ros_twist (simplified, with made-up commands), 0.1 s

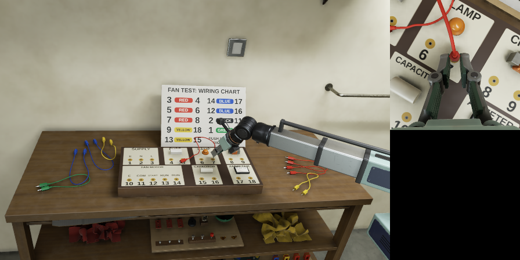R 627 637 92, 50 31 -81, 53 -85 0, 14. Base. Camera -572 987 884, 86 -18 -49, -15 -98 9

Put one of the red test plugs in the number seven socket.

twist: {linear: {x: 0.007, y: -0.001, z: -0.027}, angular: {x: 0.00, y: 0.00, z: 0.00}}
gripper: {position: 0.000}
cmd_vel: {linear: {x: 0.000, y: 0.000}, angular: {z: 0.00}}
